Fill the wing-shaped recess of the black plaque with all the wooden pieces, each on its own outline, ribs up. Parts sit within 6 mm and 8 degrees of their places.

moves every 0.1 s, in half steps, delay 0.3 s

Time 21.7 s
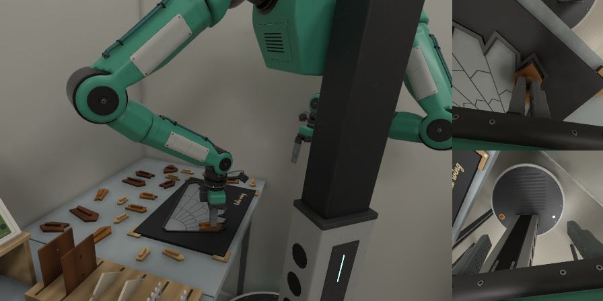C520 R577598499487599492587515547110e641542430 L495632444500600500518500402007e433528398

hold
L502500499500500500510
L502500499500500500504
L500492500
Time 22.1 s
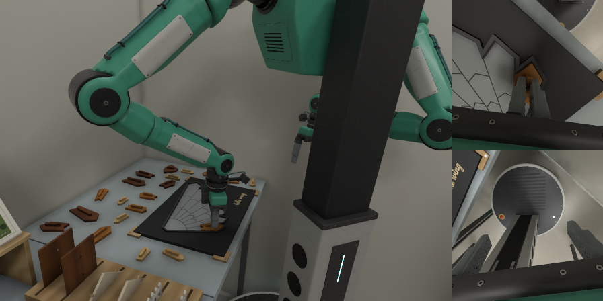C520 R577598499487599492587515547110e641542430 L496632444500600500518500402007e434528398

L501478502
L496468498500496500500
L487464492500490500500
L472470480500478500500
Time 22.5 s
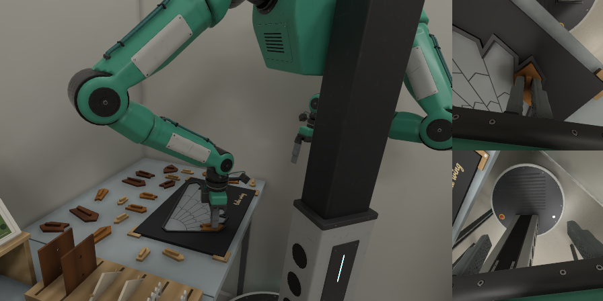C520 R577598499487599492587515547110e641542430 L496629444500600500518500402011e433527398

L455484467500464500500
L435496459501452502508
L421500449501442502500
L413500444500436500500
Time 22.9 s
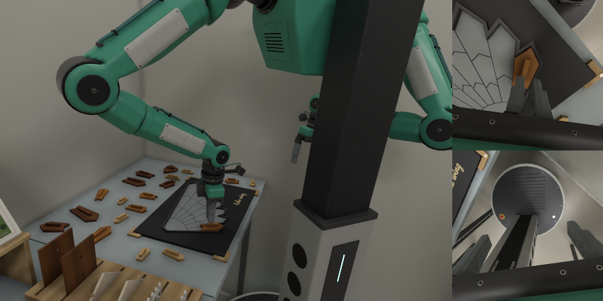C520 R577598499487599492587515547110e641542430 L490625440500600500533500406011e429519394

L410498442500436500500
L411498444500438500500
L412498443500436500500
L417498447498440501500
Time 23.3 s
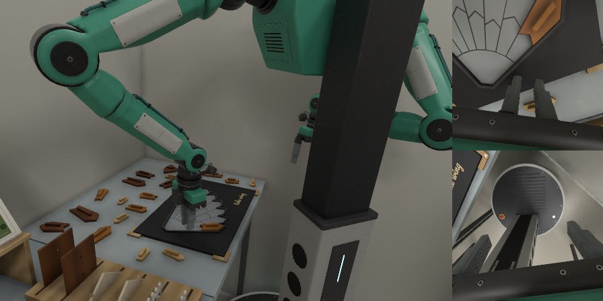C520 R577598499487599492587515547110e641542430 L470625427500600500575500434019e422504388

L429498453498448501500
L446504466500462500500e486470504
L466516477501478502500e497494502
L480520487501490502500
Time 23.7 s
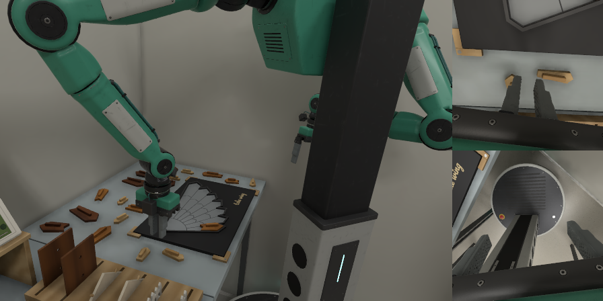C520 R577598499487599492587515547110e641542430 L453625417501600499595499470019e417491387

L494512494500496500500
hold
hold
hold
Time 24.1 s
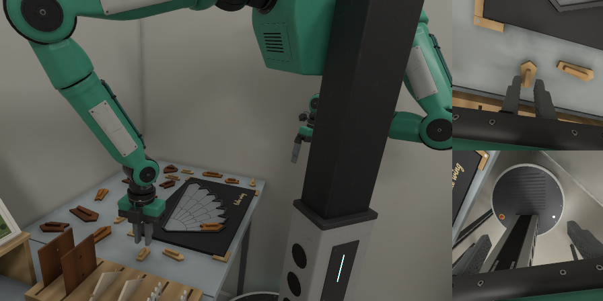C520 R577598499487599492587515547110e641542430 L449628414501600500597499477019e417491387

hold
L501498502
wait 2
L504512502500498500500
L506526501
L506532501500498500500
L503528501
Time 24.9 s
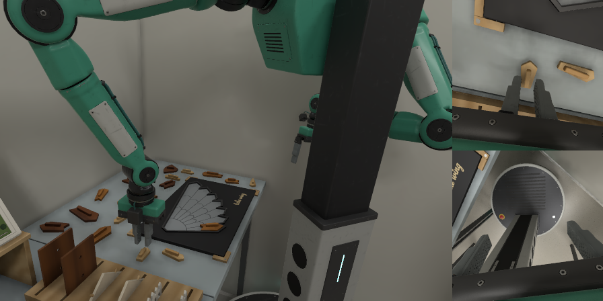C520 R577598499487599492587515547110e641542430 L449629414500600500597500477019e417492387

hold
L503504501
hold
L503498501500500500496
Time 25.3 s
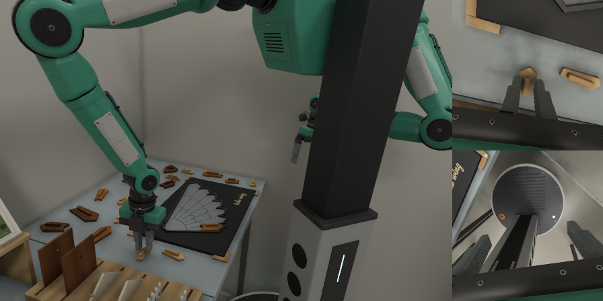C520 R577598499487599492587515547110e641542430 L450635414500600500598500478019e420497386

hold
L500498500500500500496
hold
L503498501498500501497
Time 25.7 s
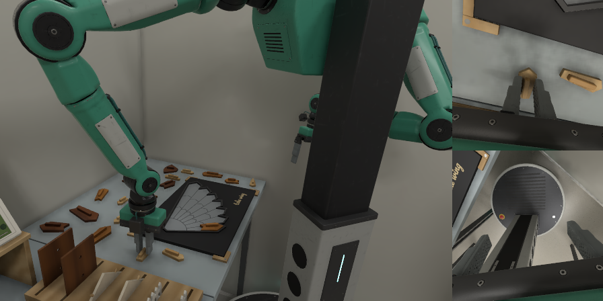C520 R577598499487599492587515547110e641542430 L450635415500600500598500478015e420498386

L503498501
L503498501500500500497
hold
hold
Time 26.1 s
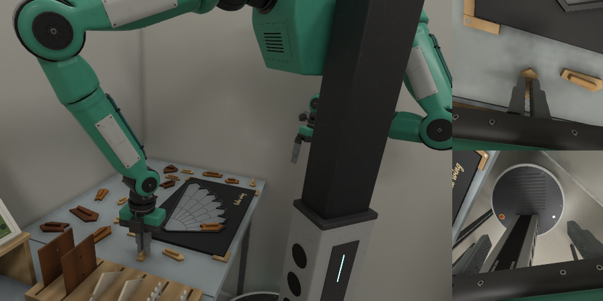C520 R577598499487599492587515547110e641542430 L450635415500600499598500478008e420498386

hold
L501482502
L501466502
L507454507500508500500
L520452516500520500500
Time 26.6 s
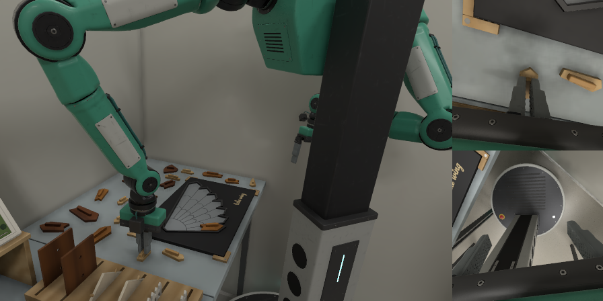C520 R577598499487599492587515547110e641542430 L450634415500600500598499478007e420497386

L534466530500536500500
L550484544500554500500
L565496555500568500500
L575500563500576500500
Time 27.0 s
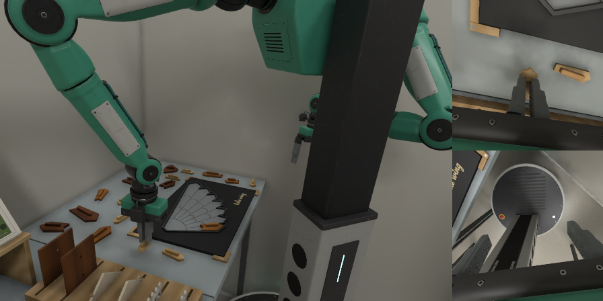C520 R577598499487599492587515547110e641542430 L454625418500600500593500464007e416491388

L579500570500580500500
L578500568500580500500
L571500561500572500500
L559500550500560500500
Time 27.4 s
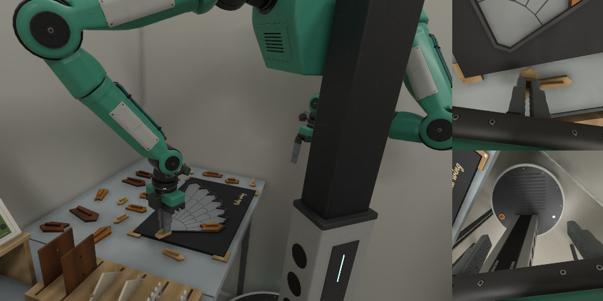C520 R577598499487599492587515547110e641542430 L466625429500600500568500426007e419502391

L539510534500540500500
L527518523500522500500
L514514510
hold
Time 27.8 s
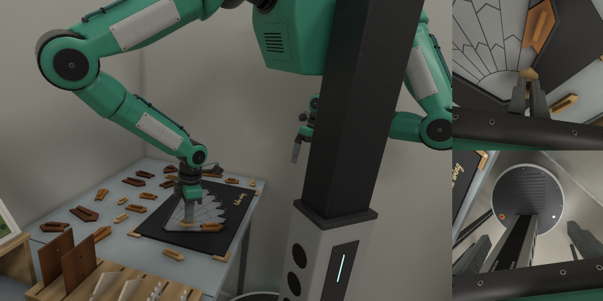C520 R577598499487599492587515547110e641542430 L479625441500600500525500403007e423514397

hold
L502498499500500500500
L502500499
L502506499500502500500
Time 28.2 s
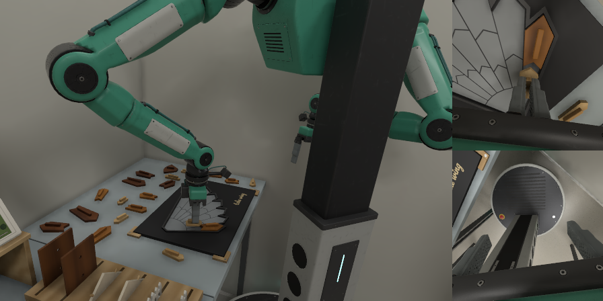C520 R577598499487599492587515547110e641542430 L481628443500600500519500402007e424517398

L503512498
L503514498
L503512498
L506508498
L509504499
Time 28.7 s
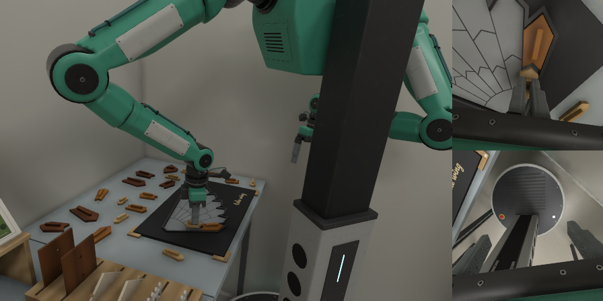C520 R577598499487599492587515547110e641542430 L481629442500600500518500402007e425518398

L508504497
L504504499
hold
hold
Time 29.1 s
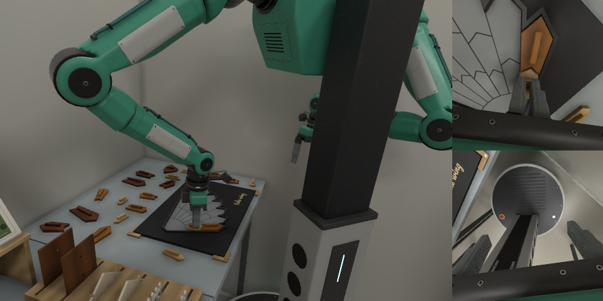C520 R577598499487599492587515547110e641542430 L482631442500600500518500402007e426519397

L503500501500500500504
hold
L503498501
L503486501
L500472500
L490464499500496500500
L475468498500490500500
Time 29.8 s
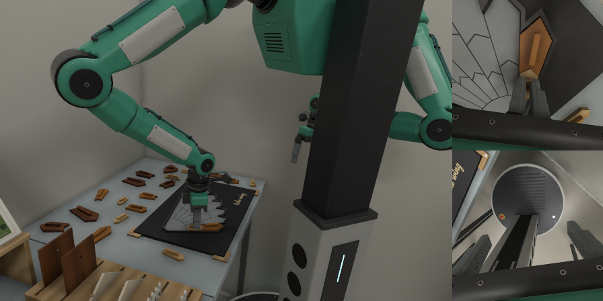C520 R577598499487599492587515547110e641542430 L483632442500600500518500402007e426519397

L452480496500480500500
L431492493500468500508
L410498490500460500500
L397498489501456502500
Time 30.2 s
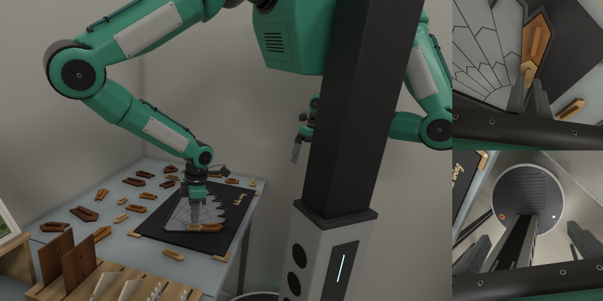C520 R577598499487599492587515547110e641542430 L479625441500600500523500403011e422512397

L392498489501454502500
L391498487500454500500
L390496488500454500500
L392496489500454500500
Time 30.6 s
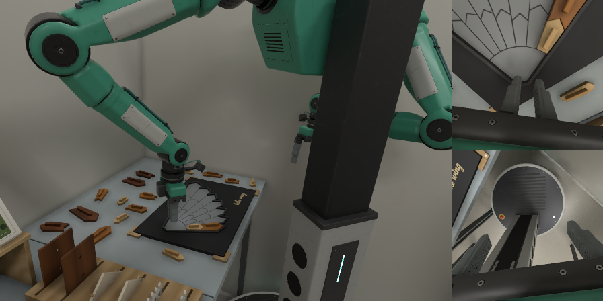C520 R577598499487599492587515547110e641542430 L459625439500600500551500414019e415499396

L392498489500454500500
L392498489500456500500
L402496490499460503500
L421500489499466503500
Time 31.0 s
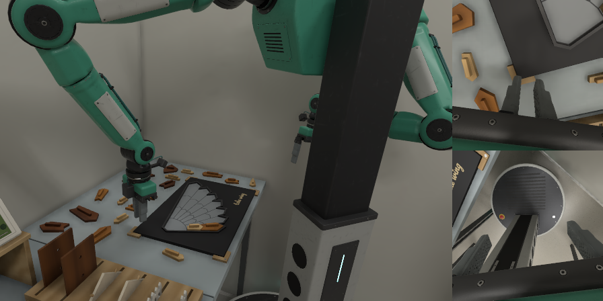C520 R577598499487599492587515547110e641542430 L436625436501600500577500436019e411489398

L445510493500478500500
L466520496500490500500
L487516499500496500500
hold
